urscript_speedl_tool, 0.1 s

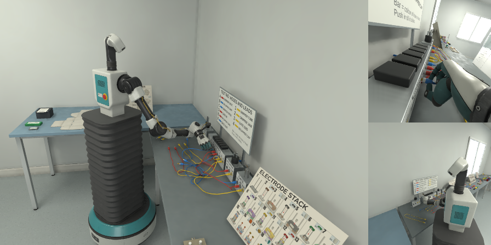R 222 801 1486, 48 83 -28, 8 -35 -93, 1, tips 17 35 106, 19 57 107, 6 45 62, -10 44 56, -22 42 51. Base. Camera 846, 1 37 93, 100 -4 0

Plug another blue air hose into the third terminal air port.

speedl(in_tool([0.016, -0.004, 0.004, -0.06, 0.02, 0.09]), a=5)
rq_move(255)
set_thumb([-0.004, 0.022, -0.022])
set_index([0.006, -0.020, -0.016])
set_middle([0.000, 0.000, 0.000])
set_ring([0.000, 0.000, 0.000])
set_little([0.000, 0.000, 0.000])
set_base([-0.002, 0.003, -0.01])
